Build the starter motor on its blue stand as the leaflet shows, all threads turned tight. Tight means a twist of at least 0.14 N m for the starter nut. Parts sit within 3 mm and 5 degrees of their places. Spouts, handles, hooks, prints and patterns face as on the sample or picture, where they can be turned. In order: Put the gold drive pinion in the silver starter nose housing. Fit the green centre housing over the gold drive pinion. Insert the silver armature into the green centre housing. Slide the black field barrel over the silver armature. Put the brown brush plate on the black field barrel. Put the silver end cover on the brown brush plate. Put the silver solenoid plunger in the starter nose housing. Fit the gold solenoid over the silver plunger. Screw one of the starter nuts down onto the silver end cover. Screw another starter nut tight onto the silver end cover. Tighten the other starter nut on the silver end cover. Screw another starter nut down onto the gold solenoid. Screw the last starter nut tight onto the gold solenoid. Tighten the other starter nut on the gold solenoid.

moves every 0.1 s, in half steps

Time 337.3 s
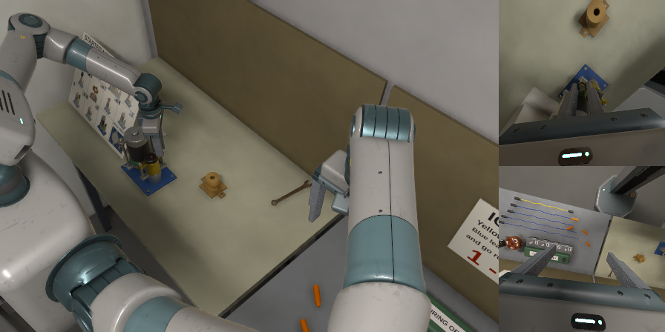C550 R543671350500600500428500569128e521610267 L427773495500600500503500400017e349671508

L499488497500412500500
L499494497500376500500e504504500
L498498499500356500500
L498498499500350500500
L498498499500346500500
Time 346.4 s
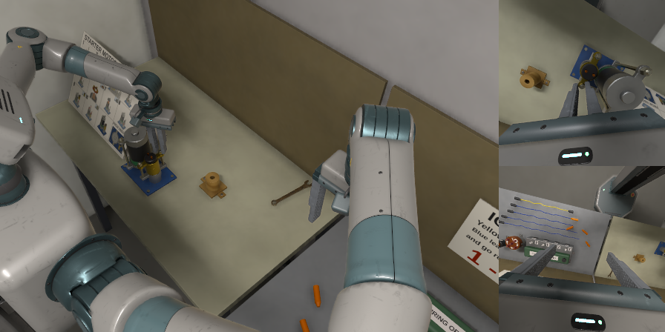C550 R543671350500600500428500569128e521610267 L427771495500600500401500512017e345681507

L498500499500354500500
L498508499500392500500
L496516498500436500500
L498514499
hold
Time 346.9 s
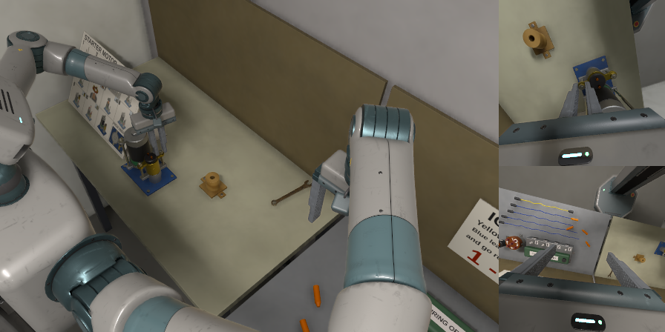C550 R543671350500600500428500569128e521609267 L427773495500600500414500449017e345684507

hold
hold
hold
L498498499501544498483
L498498499501588498500e508490502
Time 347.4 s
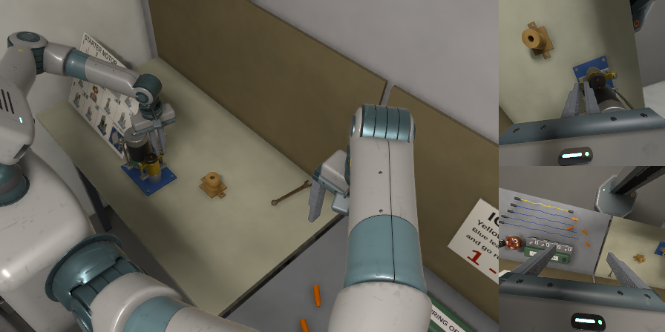C550 R543671350500600500428500569128e521609267 L427774495500600500411500455012e345684506

L498498499500628500500
L498498499500646500500
L498498499500652500500e510486503
L498498499500654500500
L498498499500654500500e512480504
